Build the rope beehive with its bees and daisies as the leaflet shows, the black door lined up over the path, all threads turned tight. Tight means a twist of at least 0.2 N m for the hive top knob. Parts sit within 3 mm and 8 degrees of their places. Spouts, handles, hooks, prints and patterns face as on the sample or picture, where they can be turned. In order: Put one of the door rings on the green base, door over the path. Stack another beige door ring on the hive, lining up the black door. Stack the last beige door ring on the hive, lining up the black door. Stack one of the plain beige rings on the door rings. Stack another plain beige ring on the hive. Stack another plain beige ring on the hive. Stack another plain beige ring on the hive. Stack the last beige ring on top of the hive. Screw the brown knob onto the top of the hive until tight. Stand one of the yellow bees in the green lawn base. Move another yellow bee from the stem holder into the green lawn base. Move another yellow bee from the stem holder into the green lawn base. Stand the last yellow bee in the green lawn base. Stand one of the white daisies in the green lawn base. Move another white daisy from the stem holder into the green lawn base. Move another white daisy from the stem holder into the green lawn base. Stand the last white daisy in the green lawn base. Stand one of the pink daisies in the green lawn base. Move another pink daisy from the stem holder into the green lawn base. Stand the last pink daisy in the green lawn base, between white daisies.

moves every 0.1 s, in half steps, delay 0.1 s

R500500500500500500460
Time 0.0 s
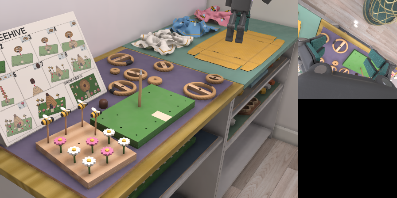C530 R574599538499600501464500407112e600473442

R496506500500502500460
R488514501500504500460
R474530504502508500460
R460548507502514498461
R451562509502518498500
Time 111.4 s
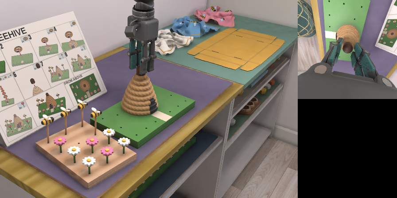C530 R498617513500600500428500569035e585483481

hold
hold
R500500500500500500479
hold
hold
hold
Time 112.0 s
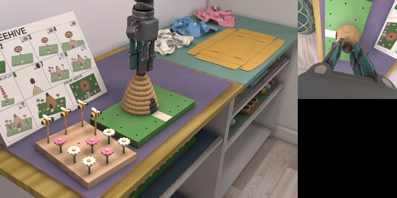C530 R498617513500600500427500569026e585483481

R502502498500508500500
R502506498500520500500
R502508498500528500500e491502485
R502508498500530500500
R502508498500532500500
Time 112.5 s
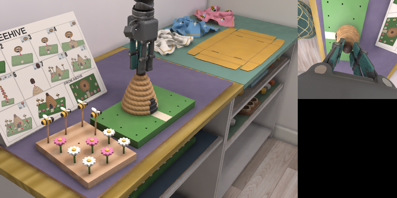C530 R498617513500600500438500579026e584483478

R502508498500532500500
R502508498500524500500
R502508498500512500500
hold
hold
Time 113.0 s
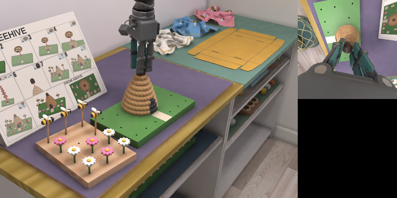C530 R498617513500600500455500589026e582483474

R502508498500514500500
R502508498500528500500
R502508498500532500500
R502508498500532500500
R502508498500532500500e488504479
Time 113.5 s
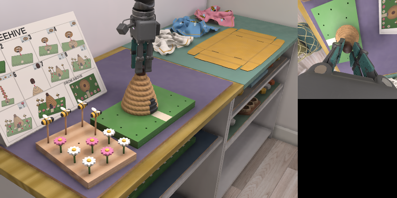C530 R498617513499600500472500596026e580483468

R502508498500530498500e489504483
R502508498500518498500e491504487
hold
hold
hold
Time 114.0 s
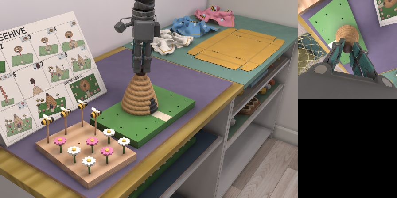C530 R498617513499600500488500599026e579484466

R502508498500514498500
R502508498500528498500
R502508498500532498500
R502508498500532498500
R502508498500532498500
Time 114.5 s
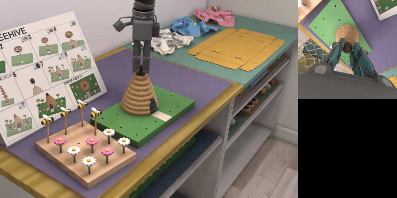C530 R498617513499600500509500600026e577485460

R502508498500530498500
R502508498500518498500
hold
hold
R502508498500502498510
